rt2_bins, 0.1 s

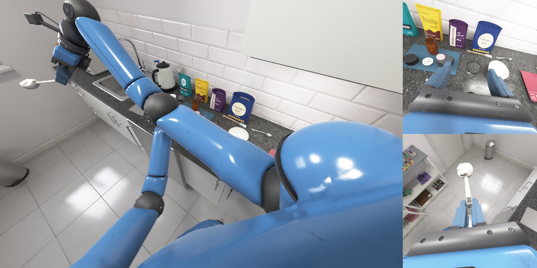R 710 166 496, 20 68 -70, 96 -28 0, 13. L 588 -277 234, 34 -81 -47, -91 -41 5, 83. Base. Head -29 50. Camera 97 -37 724, 56 -31 -77, -48 -88 0

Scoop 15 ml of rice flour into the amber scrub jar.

0 128 128 128 128 128 128 255 128 128 128 128 128 128 30 137 135 125 128 128
